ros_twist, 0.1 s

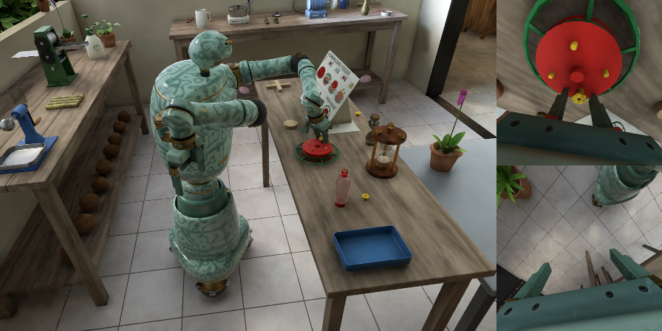R 307 -454 242, 0 0 -100, 0 100 0, 110. L 548 188 59, 18 30 -94, -85 52 0, 38. Base. Camera 807 -1086 845, -36 73 -58, 91 41 -5

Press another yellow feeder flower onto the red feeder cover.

right_twist: {linear: {x: 0.000, y: 0.000, z: 0.000}, angular: {x: 0.00, y: 0.00, z: 0.00}}
right_gripper: {position: 0.110}
left_twist: {linear: {x: -0.001, y: 0.009, z: 0.012}, angular: {x: 0.00, y: 0.00, z: 0.00}}
left_gripper: {position: 0.038}
cmd_vel: {linear: {x: 0.000, y: 0.000}, angular: {z: 0.00}}
